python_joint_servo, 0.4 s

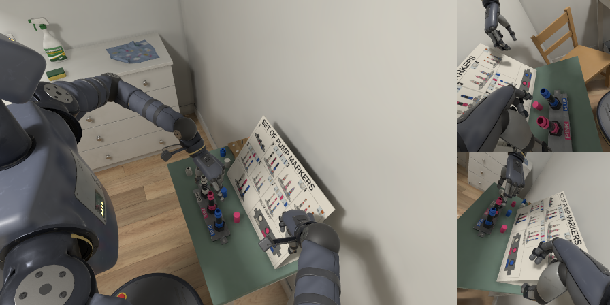R joints 76 52 -93 99 97 -44 -31, 519 -156 202, 0 0 -100, 34 94 0, 45, tips 15 16 124, 23 77 125, 6 77 125, -10 40 66, -22 40 60. L joints 42 57 -70 118 65 -46 -7, 401 130 139, -5 -4 -100, -45 89 -1, 67, tips 15 9 124, 18 -104 125, 6 -43 84, -10 -41 66, -21 -39 59. Torso joints 822. Camera 243 -423 929, 26 63 -73, 91 -41 -3
right.servo_j([1.319, 0.908, -1.615, 1.730, 1.695, -0.771, -0.542])
right.gripper.move(0.045)
right.move_thumb(0.015, 0.016, 0.124)
right.move_index(0.023, 0.077, 0.125)
right.move_middle(0.006, 0.077, 0.125)
right.move_ring(-0.010, 0.040, 0.066)
right.move_little(-0.022, 0.040, 0.060)
left.servo_j([0.728, 0.993, -1.225, 2.067, 1.140, -0.796, -0.116])
left.gripper.move(0.067)
left.move_thumb(0.015, 0.009, 0.124)
left.move_index(0.018, -0.104, 0.125)
left.move_middle(0.006, -0.043, 0.084)
left.move_ring(-0.010, -0.041, 0.066)
left.move_little(-0.021, -0.039, 0.059)
torso.move(0.822)

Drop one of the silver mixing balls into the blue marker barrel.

right.move_index(0.024, 0.076, 0.125)
right.move_ring(-0.010, 0.040, 0.065)
right.move_little(-0.021, 0.039, 0.059)
left.servo_j([0.723, 0.997, -1.223, 2.071, 1.131, -0.794, -0.104])
left.gripper.move(0.066)
left.move_thumb(0.015, 0.008, 0.124)
left.move_index(0.014, -0.100, 0.125)
left.move_middle(0.007, -0.043, 0.075)
left.move_ring(-0.010, -0.041, 0.065)
left.move_little(-0.021, -0.039, 0.060)
